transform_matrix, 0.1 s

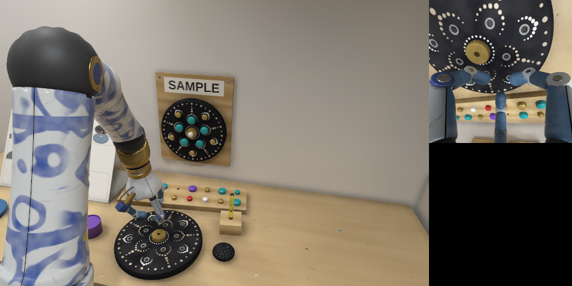R 446 130 856, 13 -8 -99, 46 89 -1, 32, tips 0 -26 132, 20 12 131, -20 12 131. Base. Camera -44 -263 1377, 82 36 -44, 41 -91 1
matrix: -0.880 0.458 0.130 0.446 0.451 0.889 -0.077 0.130 -0.151 -0.009 -0.989 0.856; gripper: 0.032; thumb: 0.000 -0.026 0.132; index: 0.020 0.012 0.131; middle: -0.020 0.012 0.131
base: 0.000 0.000 0.000

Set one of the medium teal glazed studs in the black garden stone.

matrix: -0.807 0.560 0.187 0.465 0.565 0.824 -0.028 0.150 -0.170 0.083 -0.982 0.859; gripper: 0.031; thumb: 0.000 -0.024 0.131; index: 0.021 0.013 0.132; middle: -0.022 0.013 0.132
